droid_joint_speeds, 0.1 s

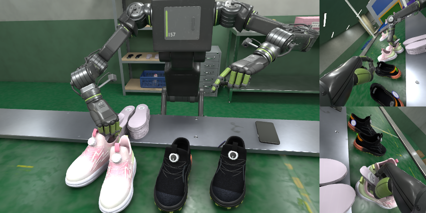R joints 39 35 -31 80 66 -74 -33, 538 -227 69, -9 -2 -100, 62 78 -7, 0, tips 17 36 123, 16 55 124, 7 46 62, -11 43 56, -22 42 51. L joints 54 61 -54 108 93 -43 -21, 500 173 227, 20 -28 -94, -54 77 -34, 0, tips 33 -78 95, 29 -110 122, 5 -40 64, -10 -38 59, -22 -38 54. Torso joints 443. Camera 1147 40 513, -88 -13 -46, -13 99 -3

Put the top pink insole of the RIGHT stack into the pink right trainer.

[0.01, -0.02, -0.01, -0.07, 0.00, 0.02, -0.05, 1.00, 0.000, 0.000, 0.000, 0.000, 0.000, 0.000, 0.000, 0.000, 0.000, 0.000, 0.000, 0.000, 0.000, 0.000, 0.000, 0.00, 0.00, 0.00, 0.00, 0.00, 0.00, 0.00, 1.00, 0.000, 0.000, 0.000, 0.000, 0.000, 0.000, 0.000, 0.000, 0.000, 0.000, 0.000, 0.000, 0.000, 0.000, 0.000, 0.000]
